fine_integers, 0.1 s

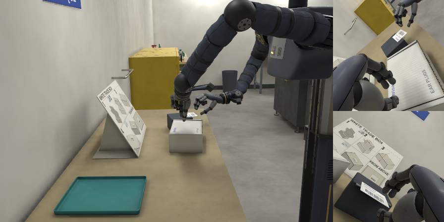R 384 -330 93, 73 9 -68, 67 9 74, 28, tips 15 25 124, 24 68 125, 6 68 125, -10 40 66, -21 39 60. L 513 5 158, 2 -24 -97, 5 97 -24, 19, tips 15 -30 125, 24 -64 125, 6 -64 126, -10 -40 66, -21 -39 59. Base. Camera 679 1259 508, -7 -97 -25, -100 8 -3
38393,-33013,9305,16276,18617,8105,2779,1502,2514,12408,2376,6775,12512,648,6811,12482,-971,3974,6602,-2148,3885,5994,51266,509,15781,694,30970,-3773,1924,1476,-2966,12454,2391,-6368,12518,604,-6412,12570,-977,-4013,6567,-2129,-3930,5918,0,0,0

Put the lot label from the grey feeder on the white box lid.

38151,-33894,8641,16037,18289,8536,2819,1505,2518,12416,2376,6804,12517,646,6836,12490,-975,3966,6593,-2130,3888,6009,51758,781,15854,1482,31296,-3229,1914,1469,-2954,12456,2327,-6413,12560,602,-6368,12584,-979,-4014,6574,-2106,-3932,5926,-9,-3,-2
